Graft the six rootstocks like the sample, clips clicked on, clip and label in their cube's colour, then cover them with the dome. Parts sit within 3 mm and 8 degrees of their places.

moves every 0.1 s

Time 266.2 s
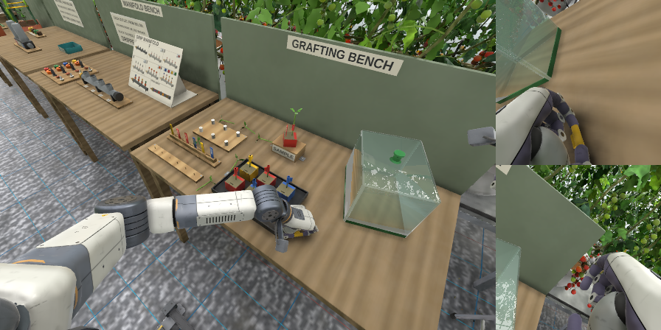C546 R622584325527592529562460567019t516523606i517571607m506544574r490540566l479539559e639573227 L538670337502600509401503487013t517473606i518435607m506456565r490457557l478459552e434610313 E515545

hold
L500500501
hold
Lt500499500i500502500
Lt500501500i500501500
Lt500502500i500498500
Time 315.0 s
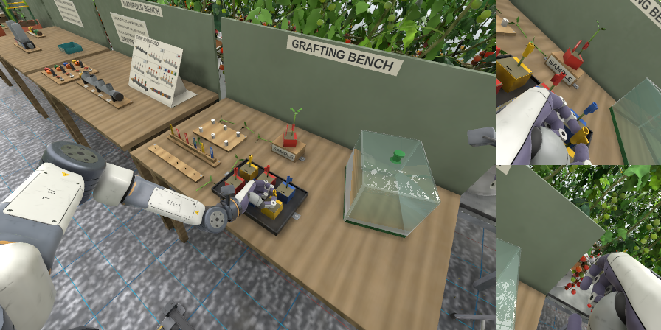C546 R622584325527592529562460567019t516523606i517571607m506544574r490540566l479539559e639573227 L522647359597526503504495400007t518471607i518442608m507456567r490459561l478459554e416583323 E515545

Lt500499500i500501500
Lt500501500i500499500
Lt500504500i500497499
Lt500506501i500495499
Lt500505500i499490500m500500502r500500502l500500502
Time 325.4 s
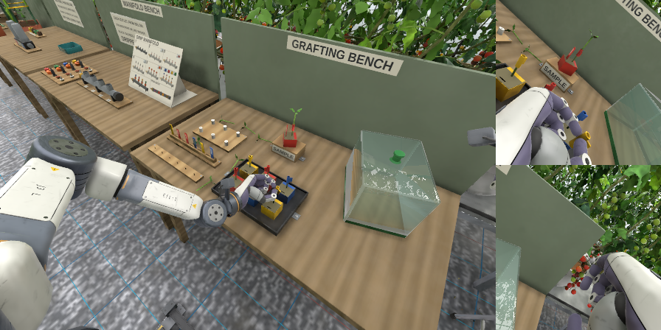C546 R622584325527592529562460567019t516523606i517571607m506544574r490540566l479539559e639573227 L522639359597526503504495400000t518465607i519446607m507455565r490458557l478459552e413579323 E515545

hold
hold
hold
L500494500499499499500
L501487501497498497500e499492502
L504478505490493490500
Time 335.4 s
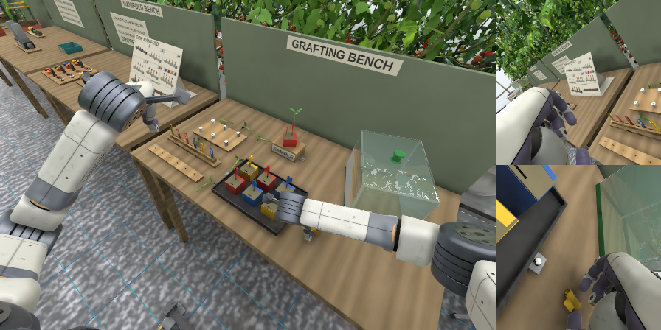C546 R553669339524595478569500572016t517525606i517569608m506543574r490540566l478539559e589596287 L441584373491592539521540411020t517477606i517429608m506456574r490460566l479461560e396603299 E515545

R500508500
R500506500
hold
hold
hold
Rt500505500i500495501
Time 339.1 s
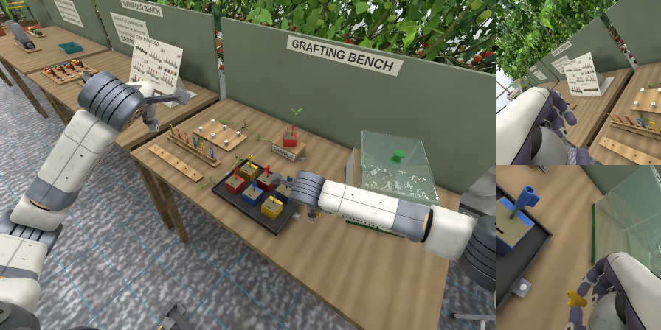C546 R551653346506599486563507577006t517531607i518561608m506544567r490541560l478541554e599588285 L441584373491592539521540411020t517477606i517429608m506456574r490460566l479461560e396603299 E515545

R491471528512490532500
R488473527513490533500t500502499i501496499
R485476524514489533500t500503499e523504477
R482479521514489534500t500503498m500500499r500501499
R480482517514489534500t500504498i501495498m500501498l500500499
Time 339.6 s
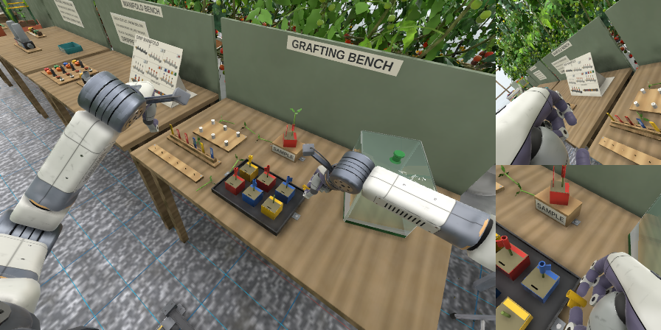C546 R543640359455589503542518589006t517531607i518560608m506544567r490541560l478541554e612589274 L441584373491592539521540411020t517477606i517429608m506456574r490460566l479461560e396603299 E515545

R478486513514489535500r500501498
R477490509514489535500
R477494505513490534500m500500499l500501499
R478498501512491531500e491529486
R479501498511492528500e479545483
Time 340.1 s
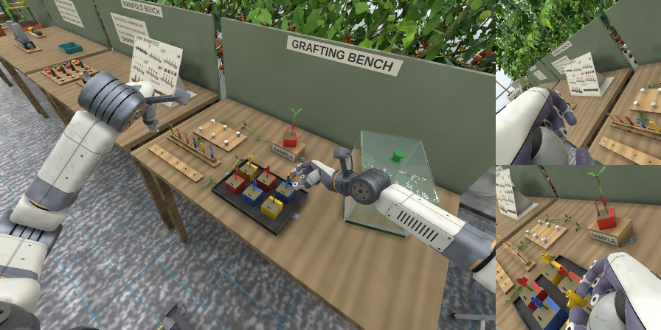C546 R531634364415552506515514598006t517531607i519560608m506545565r490542558l478541552e612599266 L441584373491592539521540411020t517477606i517429608m506456574r490460566l479461560e396603299 E515545

R479506495510492526500e463561477
R479510492510492527500
R480514489510492526500
R484517488510494522500
R488517490508496516500t500503498i500496498
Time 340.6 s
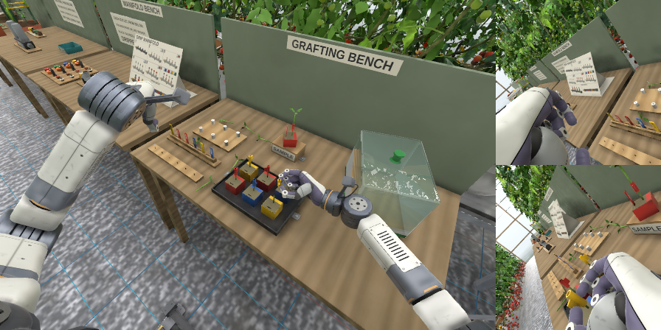C546 R521637360401512500500501600006t517531607i519560608m506545565r490542558l478542552e590625257 L441584373491592539521540411020t517477606i517429608m506456574r490460566l479461560e396603299 E515545

R493516493504498509500t500502498i500497498m500500501l501499501
R496512496r500500501
R499507499m500499502r500499502l501499502
hold
hold
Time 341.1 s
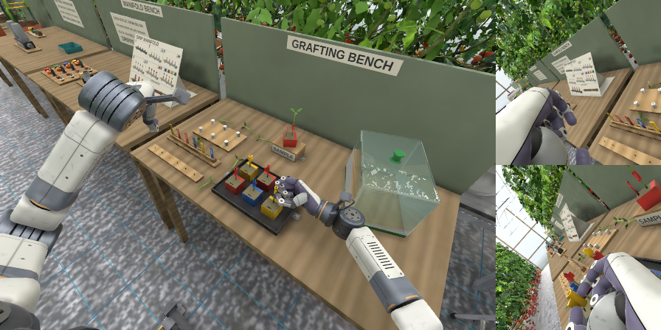C546 R519641358400504498498497600005t517532607i518561608m506544567r490541560l479540554e583629255 L441584373491592539521540411020t517477606i517429608m506456574r490460566l479461560e396603299 E515545

hold
R499504500499499500500
R498507501498499500500
R498508501
R499506501
R500506500500500497500
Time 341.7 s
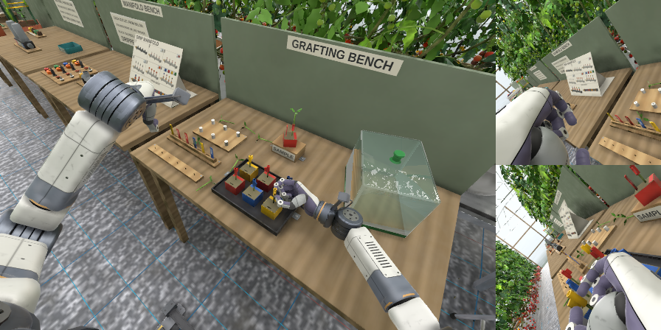C546 R519644358400504497497499600005t517532607i518561608m506544567r490541560l479540554e582629256 L441584373491592539521540411020t517477606i517429608m506456574r490460566l479461560e396603299 E515545

R500506500500500494500
R500505500500501489500
R500505500500501486500
R500503500501500489500
hold
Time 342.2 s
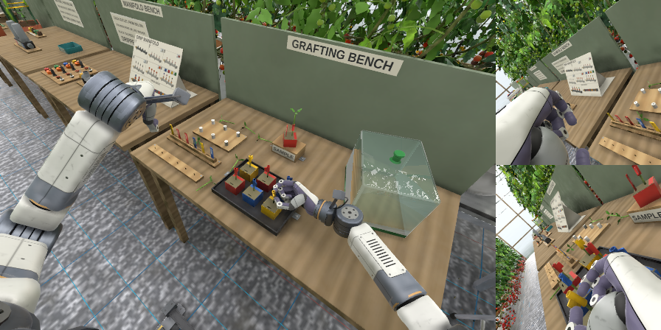C546 R519647358402518498498499600005t517532607i518561608m506544567r490541560l479540554e587627256 L441584373491592539521540411020t517477606i517429608m506456574r490460566l479461560e396603299 E515545

R501501500500500498500
hold
hold
R500500500
Rt500501499i500498499
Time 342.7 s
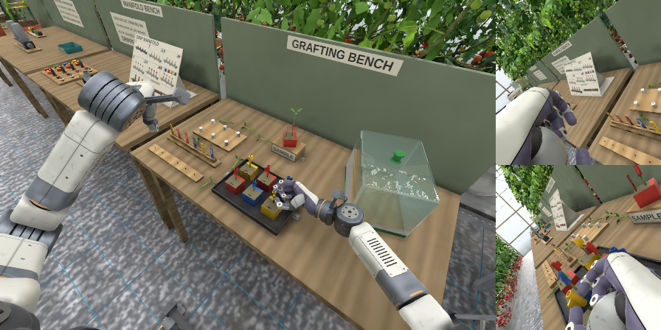C546 R519647358402521498498499600005t517532607i518561608m506544567r490541560l479540554e587627256 L441584373491592539521540411020t517477606i517429608m506456574r490460566l479461560e396603299 E515545

Rt500499500i500499500
Rt500498500i500502500
Rt500495500i500505500
Rt500494501i499508500m500500502r500500502l500500501
Rt500496500i499506500m500500504l500499502
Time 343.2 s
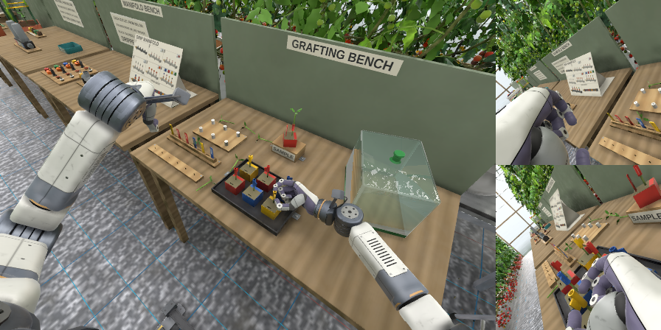C546 R519647358402521498498499600012t517527607i518566608m506543567r490541560l479540555e587627256 L441584373491592539521540411020t517477606i517429608m506456574r490460566l479461560e396603299 E515545

Rm500500505l500499504
Rm500500505r500500502
R500498500
R500493500r500500502l500500502
R500489500r499500502
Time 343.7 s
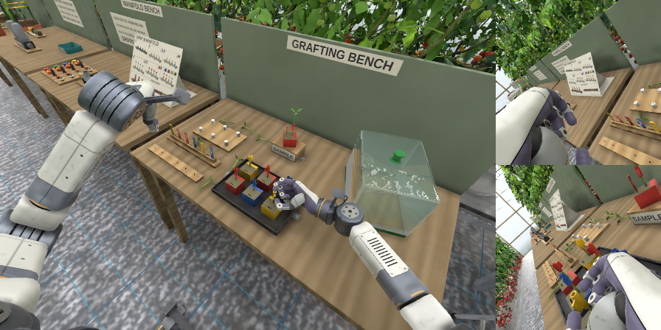C546 R519646358402521498498499600016t517525607i517569608m506543574r490541563l479539559e588626256 L441584373491592539521540411020t517477606i517429608m506456574r490460566l479461560e396603299 E515545

R500486500e510494502
R500488500r500499501
Rr500499501
hold
Rr500500501
hold
R500499500
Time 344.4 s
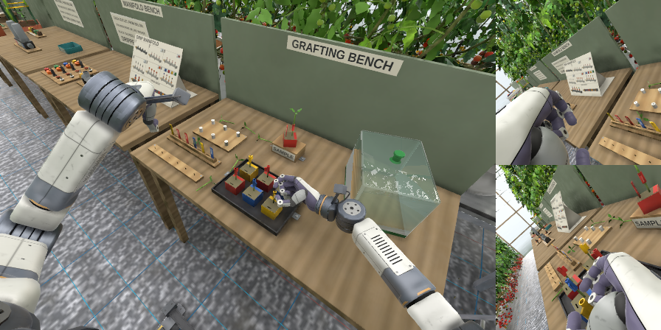C546 R519642358402521498498499600016t517525607i517569608m506543574r490540566l478539560e591625257 L441584373491592539521540411020t517477606i517429608m506456574r490460566l479461560e396603299 E515545

R499497496
R498496492
R498498489
R498501489
R499505493
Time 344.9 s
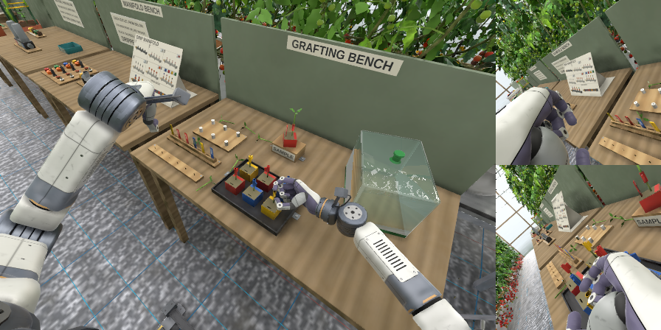C546 R518641354402521498498499600016t517525607i517569608m506543574r490540566l478539560e593625254 L441584373491592539521540411020t517477606i517429608m506456574r490460566l479461560e396603299 E515545

R499507497
R499507500
R500506500
R500507500
R500509500
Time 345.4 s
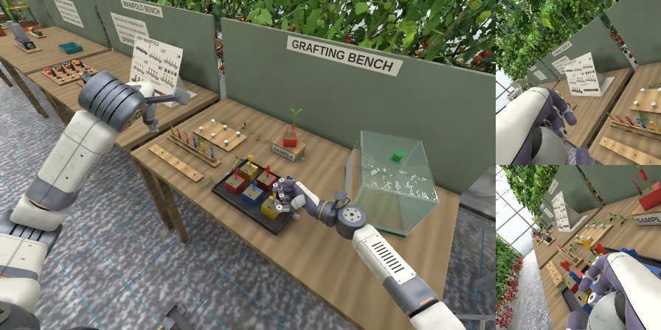C545 R518643354402521498498498600016t517525607i518568607m506543574r490540566l478539560e591626254 L441584373491592539521540411020t517477606i517429608m506456574r490460566l479461560e396603299 E515545

R500510499
R500510499
Ri498501501
R500508499
R500501499
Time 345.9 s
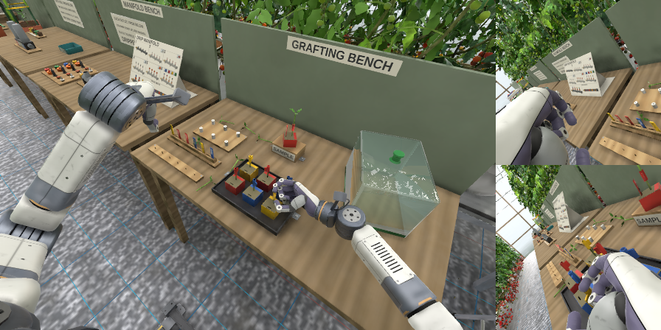C545 R518643354402521498498497600015t517525607i518568607m506543574r490540566l478539560e591627254 L441584373491592539521540411020t517477606i517429608m506456574r490460566l479461560e396603299 E515545

R500494500i497501502
R501492505
R502494509
R503499511i500500499
R502503509i500499499
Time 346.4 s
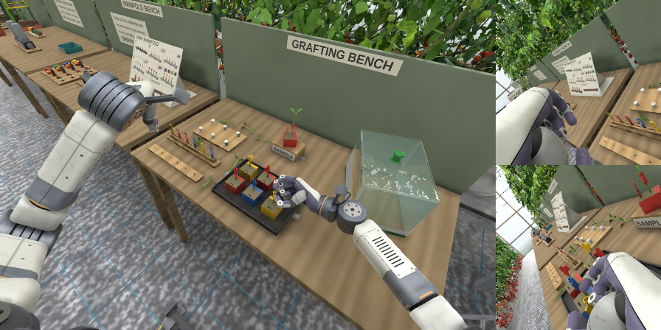C546 R518641356402521498497499600016t517525607i517569609m506543574r490540566l478539560e591625256 L441584373491592539521540411020t517477606i517429608m506456574r490460566l479461560e396603299 E515545

R501503506
hold
hold
hold
R506494499
R513487499500501498500
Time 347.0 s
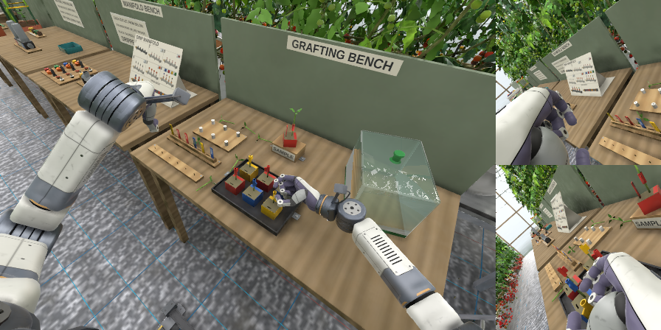C546 R519641358402521498497499600016t517525607i517569608m506543574r490540566l478539560e591625257 L441584373491592539521540411020t517477606i517429608m506456574r490460566l479461560e396603299 E515545

R525477496499505492500e542476495
R534470491498509486500e563458493
R541468487498511483500e570444492
R541471485498511483500e559444490
R541472485498511483500
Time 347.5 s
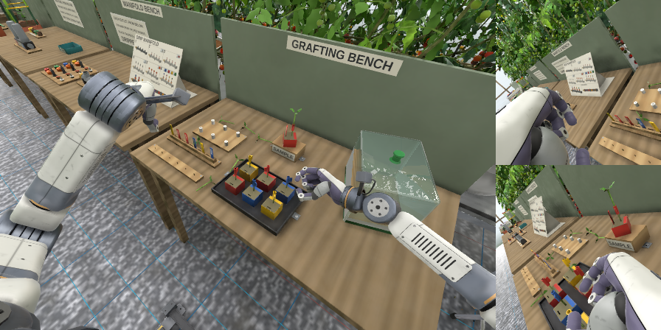C546 R535630354409541510511500599016t517525607i517569608m506543574r490540566l478539560e616606253 L441584373491592539521540411020t517477606i517429608m506456574r490460566l479461560e396603299 E515545

R546469484497512482500
R553466482497514479500
R557465480497515478500
R557466480498515478500
R557467480497514478500
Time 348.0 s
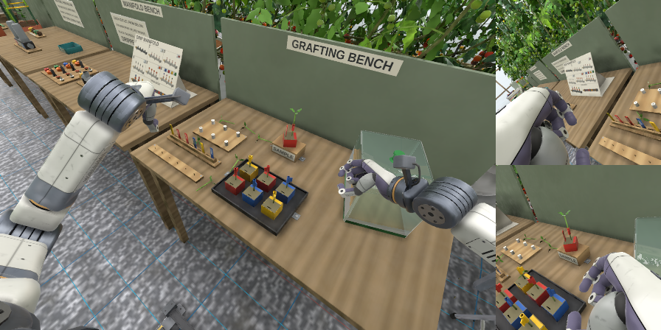C546 R560615346432569526532497595016t517525607i517569608m506543574r490540566l478539560e631591241 L441584373491592539521540411020t517477606i517429608m506456574r490460566l479461560e396603299 E515545

R557468480497514478500
R557468480497514478500
R557469480497514478500
R556470480497514478500
R556470480497514477500e508475483
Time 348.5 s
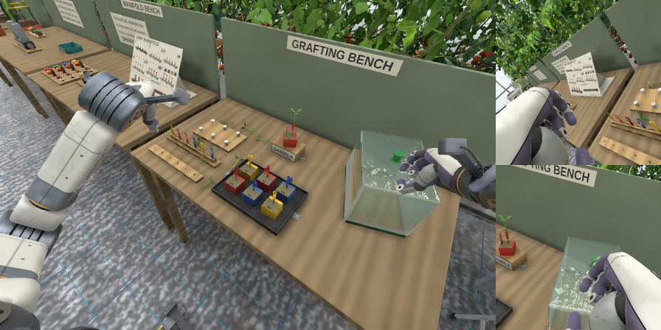C546 R589600336468588534551485585016t517525607i517569608m506543574r490540566l478539560e638576230 L441584373491592539521540411020t517477606i517429608m506456574r490460566l479461560e396603299 E515545

R555470481496515477500e506477488
R554471481496516476500e504480492
R551473482496516476500
R545477484497515477500
R532484489497512481500
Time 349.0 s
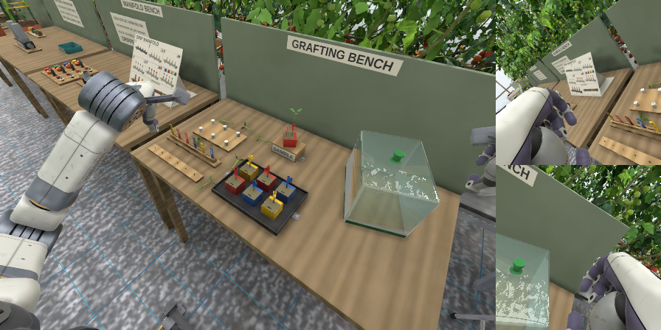C546 R613588328508594533561469573016t517525607i517569608m506543574r490540566l478539560e640568225 L441584373491592539521540411020t517477606i517429608m506456574r490460566l479461560e396603299 E515545

R522490494497509486500
R511495497498505492500
R505498499
hold
R501500500
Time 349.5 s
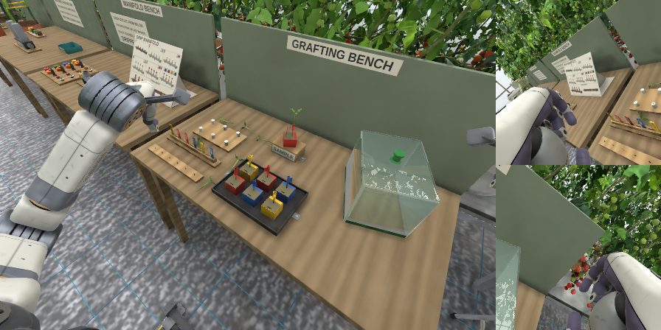C546 R622584325527592529563460567016t517525607i517569608m506543574r490540566l478539560e639568226 L441584373491592539521540411020t517477606i517429608m506456574r490460566l479461560e396603299 E515545

hold
hold
hold
Lt500501502i499498503
Lt500507510i498490512
Lt502520517i498477517
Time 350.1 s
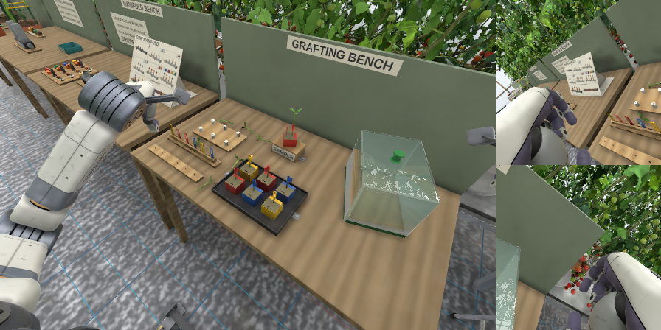C546 R622584325527592529563460567016t517525607i517569608m506543574r490540566l478539560e639568227 L441584373491592539521540411024t517479610i516425613m506456574r490460566l479461560e396603299 E515545

Lt499529514i499471511
Lt499526506i501482504
Lt497516500i501490499
hold
hold
hold
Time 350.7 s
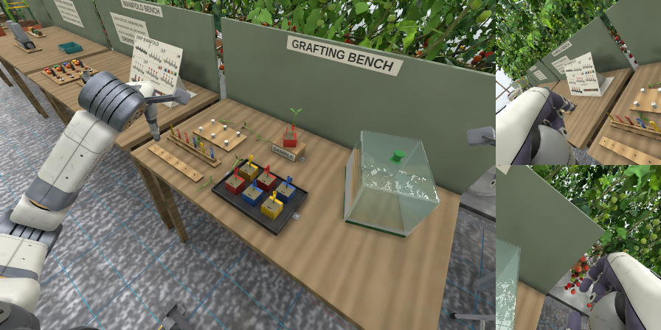C546 R622584325527592529563460567016t517525607i517569608m506543574r490540566l478539560e639568227 L441584373491592539521540411071t515512623i515395624m506456574r490460566l479461560e396603299 E515545

B501504497
B505512490
B510523480
B514534470
B518543462
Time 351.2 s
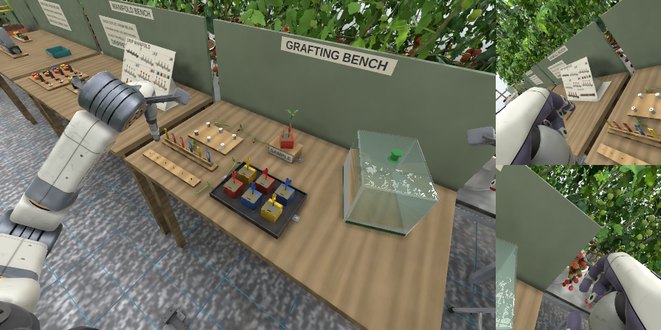C545 R622584325527592529563460567016t517525607i517569608m506543574r490540566l478539560e639568227 L441584373491592539521540411072t515512623i515395624m506456574r490460566l479461560e395603299 E515545

B521552455
B520559451
B519563448
B518565446
B515565446
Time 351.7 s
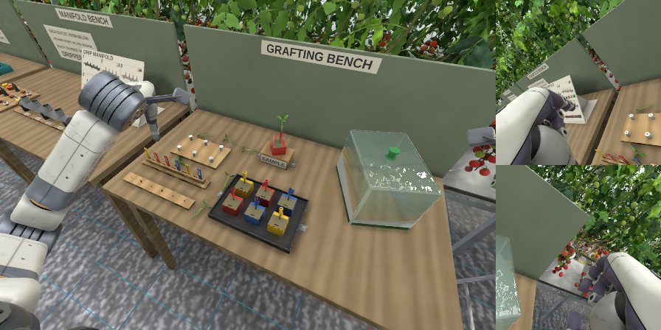C545 R622584325527592529563460567016t517525607i517569608m506543574r490540566l478539560e639568227 L441584373491592539521540411072t515512623i515395624m506456574r490460566l479461560e396603299 E515545

B511561450
B508557453
B505549460
B503541467
B502530476
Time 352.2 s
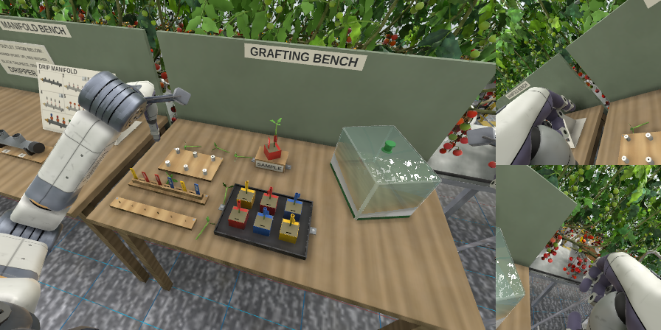C546 R622584325527592529563460567016t517525607i517569608m506543574r490540566l478539560e640568226 L441584373491592539521540411072t515512623i515395624m506456574r490460566l479461560e397603299 E515545

B501517485
hold
hold
hold
hold
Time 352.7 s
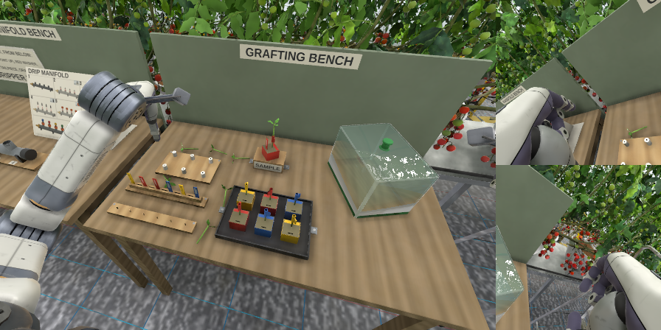C546 R622584325527592529563460567016t517525607i517569608m506543574r490540566l478539560e639568227 L441584373491592539521540411072t515512623i515395624m506456574r490460566l479461560e396603299 E515545

hold
B500500500
hold
hold
hold
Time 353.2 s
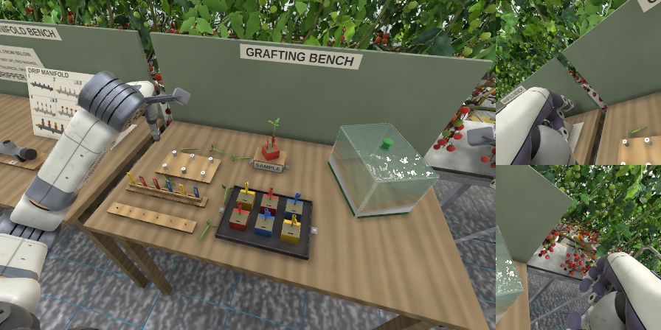C546 R622584325527592529563460567016t517525607i517569608m506543574r490540566l478539560e640568226 L441584373491592539521540411072t515512623i515395624m506456574r490460566l479461560e396603299 E515545

hold
hold
hold
hold
hold
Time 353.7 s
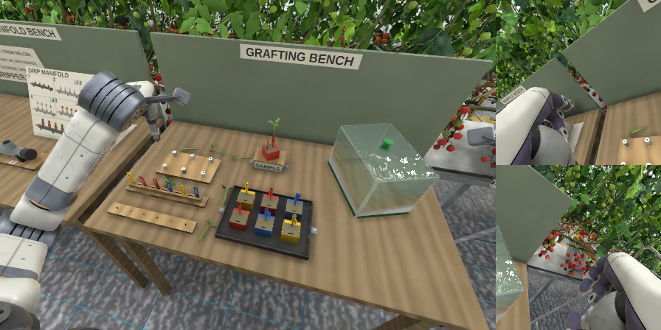C546 R622584325527592529563460567016t517525607i517569608m506543574r490540566l478539560e640568226 L441584373491592539521540411072t515512623i515395624m506456574r490460566l479461560e396603299 E515545

hold
L499497500t500488501i500506501
L497494501499501500500t500483501i500512501
L491496503497503500500t500485501i500512501
L485504505495506500500t500488500i500508499
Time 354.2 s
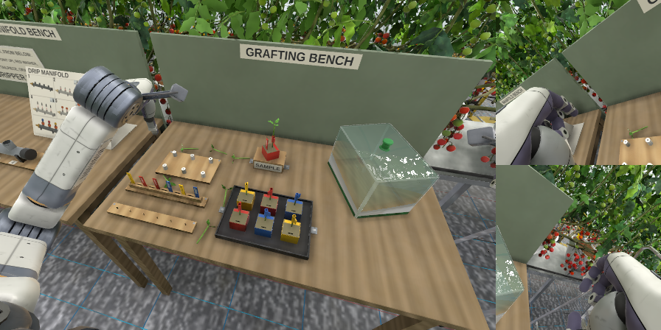C546 R622584325527592529563460567016t517525607i517569608m506543574r490540566l478539560e639568226 L440583373492592538519539410050t515497624i515407626m506456574r490460566l479461560e395602299 E515545

L474518507493509500500t500486500i500509499
L465531509491511500500t500487500i500511500
L458541511490512500500t500488500i500513500
L456547512489512500500t500491500i500512500
L455551513489512500500t500492500i500512500
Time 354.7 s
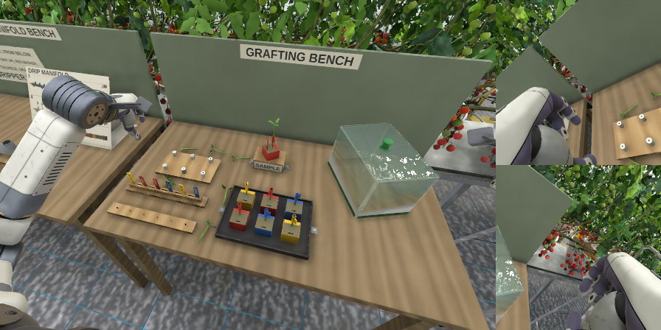C546 R622584325527592529563460567016t517525607i517569608m506543574r490540566l478539560e640568227 L424598378497597524503524403025t515479624i515424625m506456574r490460566l479461560e385602286 E515545

L457552513490512500500t500492500i500512500
L458552513491512500500t500491500i500512500
L458553512490512500500t500498499i500504499l500500499
L461552511491511500500t501493498i501507498m500500497r500500497l500500498
L467551510491510501500t500501500i500501500m500501500r499500500l500499500
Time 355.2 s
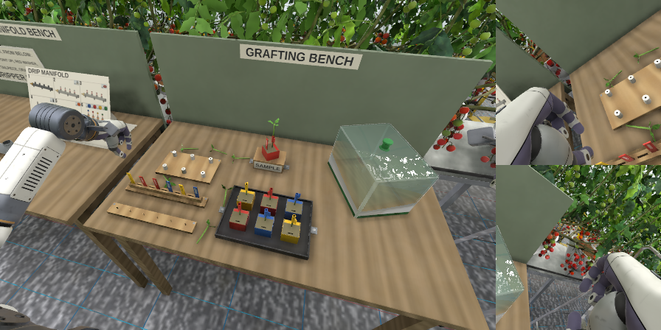C546 R622584325527592529563460567016t517525607i517569608m506543574r490540566l478539560e640568226 L404623383500600508483508402009t515470624i516437624m506456573r490460565l479461559e381601279 E515545

L476544507493508501500t500496500i500505500m500501499r499500500l500500499
L485534505495506501500t500496499i500505499m500500497r500499498l500500498
L493524502t500498500i500500501m500500501r500500501l500500501
L497517501499502500500t500499500i500501500m500500502r500500501l500500501
L499509500t499502501i499497501m500500503r500501502
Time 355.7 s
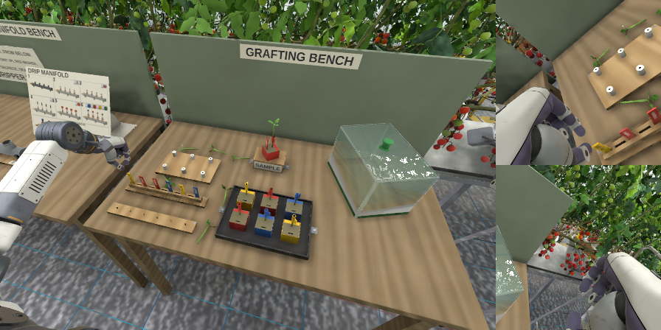C546 R622584325527592529563460567016t517525607i517569608m506543574r490540566l478539560e639568226 L397639385500600500475500403003t515466624i516441625m506457573r490460565l479461559e383603281 E515545

L500503500500500500500r500500501
L500500500
Li500499500
hold
L500501500
L499504501
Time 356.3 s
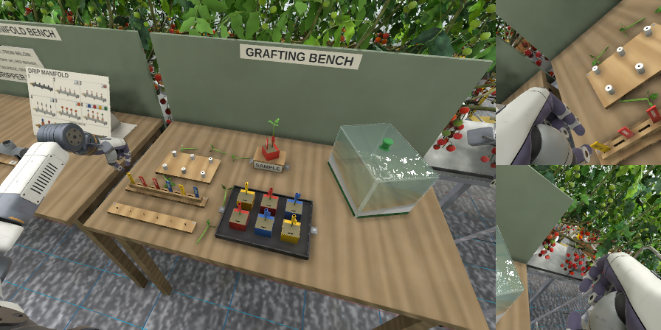C546 R622584325527592529563460567016t517525607i517569608m506543574r490540566l478539560e639568227 L396640385500600500475500403005t515468624i516439625m506456574r490460566l478461559e383603281 E515545

L499508501
L499510501
L499510500
L499510500
L499511500
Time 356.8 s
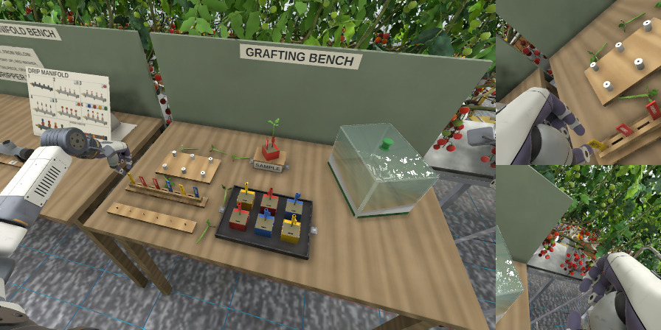C546 R622584325527592529563460567016t517525607i517569608m506543574r490540566l478539560e639568226 L396643385500600500475500403005t515468624i516439625m506456574r490460566l478461559e384604281 E515545

L500511500
L500510500
L500508500
L500506500
L500505500
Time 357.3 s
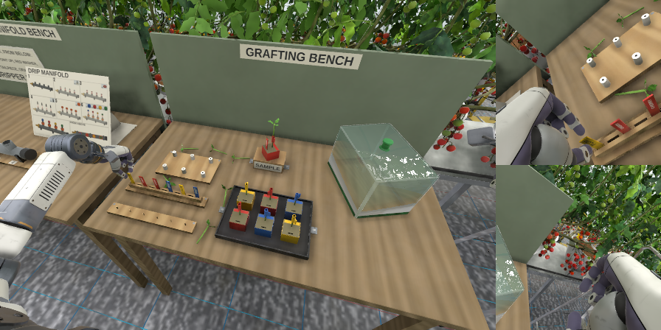C546 R622584325527592529563460567016t517525607i517569608m506543574r490540566l478539560e639568226 L396648385500600500475500403005t515468624i516439625m506456574r490460566l478461559e385606281 E515545

hold
hold
hold
Lt500495500i500504500
hold
Li500504500
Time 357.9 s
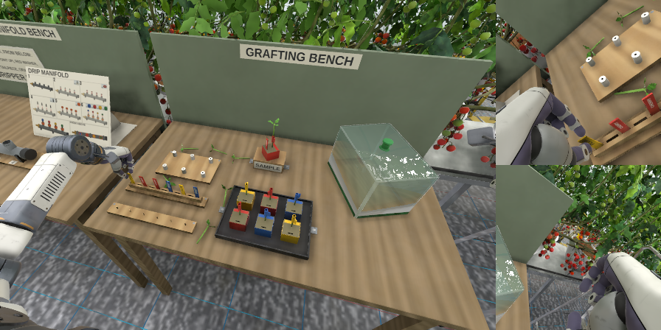C546 R622584325527592529563460567016t517525607i517569608m506543574r490540566l478539560e639568227 L396649385500600500475500403000t515464624i516442625m506456574r490460566l478461559e385606281 E515545

Lt500496500i500505500
Lt500496500
Lt500496500i501505500
Lt500496500
L500498500t501497499i501504498
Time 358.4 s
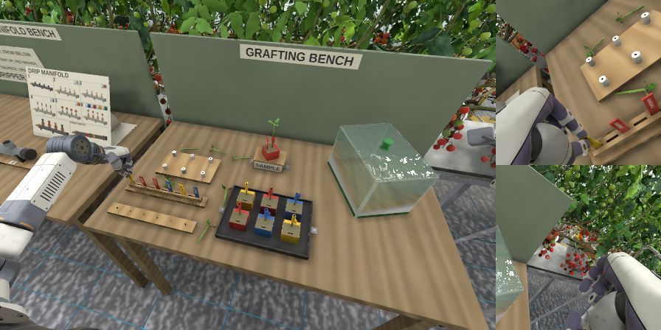C546 R622584325527592529563460567016t517525607i517569608m506543574r490540566l478539560e639568227 L396649385500600500475500403000t515461625i516446626m506457574r490460566l478461559e385606281 E515545

L500495500t501495498i501506497m500500497r500500497l501500498
L500490500
L500486500t501493498i501507498m500500497r500500497l501500497
L500484500m500500497r500500497
L500484500m500500497l500500498
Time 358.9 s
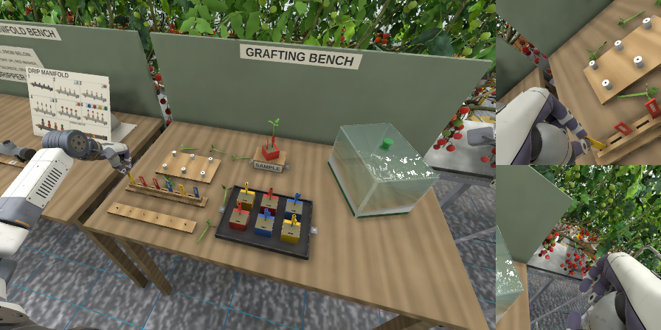C546 R622584325527592529563460567016t517525607i517569608m506543574r490540566l478539560e639568227 L396644385500600500475500403000t515460624i517447626m506456570r490460562l479461556e384604281 E515545

L500487500
L500490501m500500497r500499498l500499498
hold
L500498500
hold
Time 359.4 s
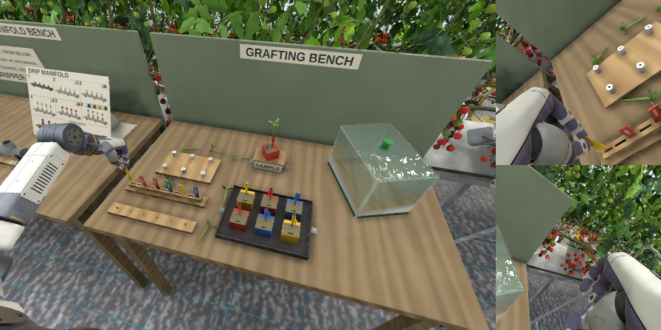C546 R622584325527592529563460567016t517525607i517569608m506543574r490540566l478539560e639568226 L396640385500600500475500403000t515460624i517447626m506456566r490459560l479460554e383603282 E515545

hold
hold
L502492500
L507483498
L519469496501499500500
L532460492
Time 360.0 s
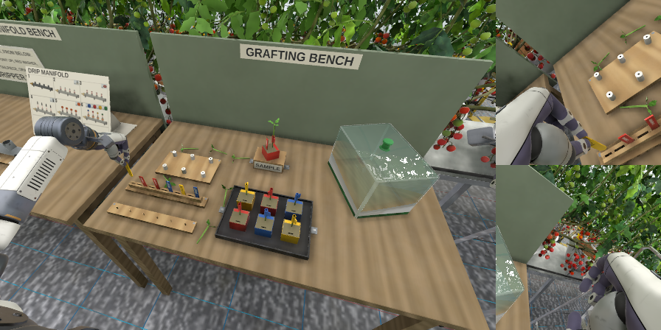C546 R622584325527592529563460567016t517525607i517569608m506543574r490540566l478539560e640568226 L400632384500600501475501403000t515460624i517447626m506456566r490459560l479460554e382601281 E515545

L546456489501498500500
L555459487
L561467486500498500500
L563472486e516507518
L566479485501499499500
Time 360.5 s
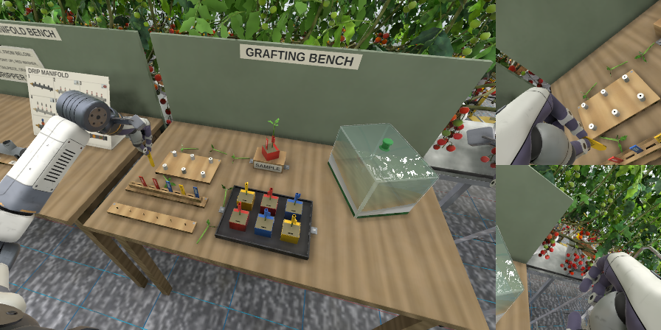C546 R622584325527592529563460567016t517525607i517569608m506543574r490540566l478539560e639568227 L428615378500600502478502402000t515460624i517447626m506456566r490459560l479460554e385601287 E515545

L568484484501499499500
L569491483
L569496483500498499500
L569503484
L569509484501499499500
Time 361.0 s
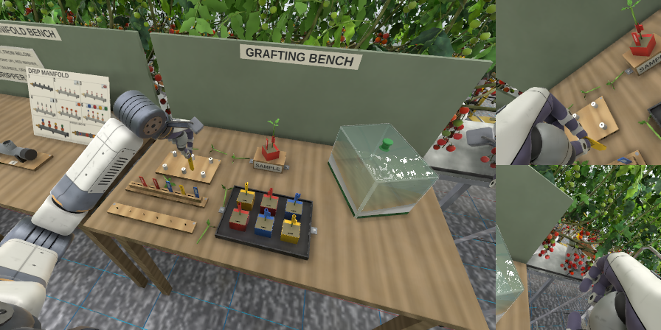C546 R622584325527592529563460567016t517525607i517569608m506543574r490540566l478539560e639568227 L457612370501600503480503402000t515460624i517447626m506456566r490459560l479460554e399608297 E515545

L568516485501499500500
L566522485501499500500
L562530485501498500500
L556536486
L545540489
